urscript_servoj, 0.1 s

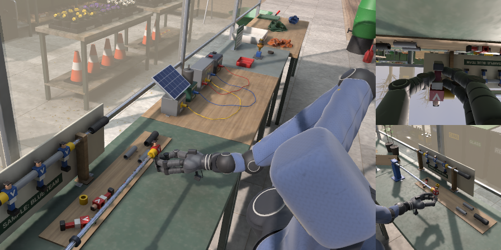R joints 54 131 -107 136 37 -13 -9, 405 -745 949, 94 -25 -25, 26 97 2, 14, tips 0 -18 176, 15 16 178, -15 19 178. Torso joints 563. Base. Camera 309 392 1739, 0 -88 -48, -99 -6 10
servoj([0.9438, 2.2859, -1.8748, 2.3752, 0.6470, -0.2281, -0.1531])
rq_move(232)
set_thumb([0.000, -0.018, 0.176])
set_index([0.015, 0.016, 0.178])
set_middle([-0.015, 0.019, 0.178])
set_torso([0.563])
set_base([0.000, 0.000, 0.0000])

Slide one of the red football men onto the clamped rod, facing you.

servoj([0.9481, 2.2756, -1.8787, 2.4041, 0.6537, -0.2569, -0.1787])
rq_move(254)
set_thumb([0.000, -0.001, 0.169])
set_index([0.015, 0.003, 0.173])
set_middle([-0.015, 0.002, 0.171])
